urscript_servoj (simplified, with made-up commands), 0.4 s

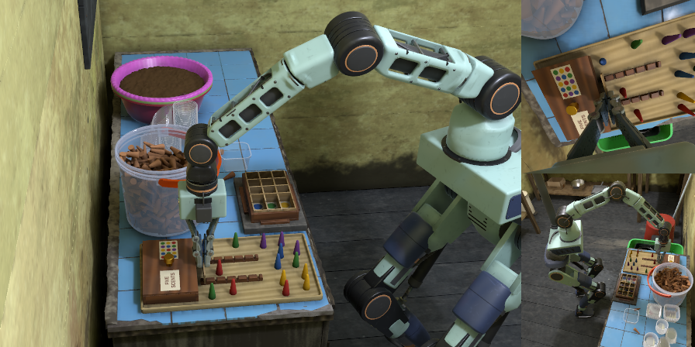R joints 6 61 -17 74 21 48 -96, 614 -162 50, 0 1 -100, -93 37 0, 2. Torso joints 264. Base. Camera 1173 1014 1109, -43 -72 -54, -87 49 3
servoj([0.0988, 1.0709, -0.2950, 1.2882, 0.3604, 0.8330, -1.6817])
rq_move(252)
set_torso([0.264])
set_base([0.000, 0.000, 0.0000])

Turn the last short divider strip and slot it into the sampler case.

servoj([0.0724, 0.9417, -0.3672, 1.4162, 0.4012, 0.8539, -1.5434])
rq_move(254)
set_torso([0.265])
